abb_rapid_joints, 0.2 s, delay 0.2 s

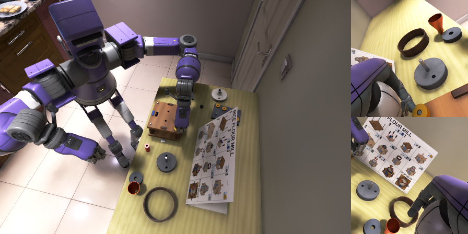R joints 137 69 -79 114 102 -77 12, 460 -216 1162, 0 0 -100, 80 61 0, 28, tips 15 17 124, 15 76 125, 6 44 74, -10 40 66. L joints 110 60 -84 113 82 -53 7, 509 151 974, 2 -1 -100, -69 73 -2, 0, tips 9 -56 115, 17 -51 123, 7 -46 63, -10 -43 56. Torso joints 421. Base. Camera 831 -182 1786, -40 38 -83, 67 74 1
T_ROB_R: MoveAbsJ [136.7,68.8,-79.2,114.2,101.9,-77.2,12.2], vmax, fine, tool0;
T_ROB_R: g_MoveTo 27.9;
T_ROB_R: Set_thumb [14.9,17.2,124.3];
T_ROB_R: Set_index [15.2,76.4,125.3];
T_ROB_R: Set_middle [6.3,43.8,73.9];
T_ROB_R: Set_ring [-9.8,40.4,65.8];
T_ROB_L: MoveAbsJ [109.5,60.4,-83.8,113.2,81.6,-53.5,7.4], vmax, fine, tool0;
T_ROB_L: g_MoveTo 0.0;
T_ROB_L: Set_thumb [8.7,-55.8,115.0];
T_ROB_L: Set_index [17.3,-51.1,123.2];
T_ROB_L: Set_middle [6.7,-45.9,62.7];
T_ROB_L: Set_ring [-10.0,-43.3,56.0];
Set_torso [420.7];
Set_base [0.0,0.0,0.0];

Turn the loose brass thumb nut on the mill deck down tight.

T_ROB_R: MoveAbsJ [136.7,68.9,-79.2,114.4,101.9,-77.2,12.2], vmax, fine, tool0;
T_ROB_R: Set_thumb [15.0,17.1,124.3];
T_ROB_R: Set_middle [6.3,43.8,73.6];
T_ROB_R: Set_ring [-9.8,40.4,65.9];
T_ROB_L: MoveAbsJ [109.6,60.9,-83.8,113.9,81.8,-54.0,7.7], vmax, fine, tool0;
T_ROB_L: g_MoveTo 13.4;
T_ROB_L: Set_thumb [9.2,-20.9,122.1];
T_ROB_L: Set_index [16.9,-72.9,127.5];
T_ROB_L: Set_middle [6.7,-44.7,69.9];
T_ROB_L: Set_ring [-10.0,-41.3,62.0];
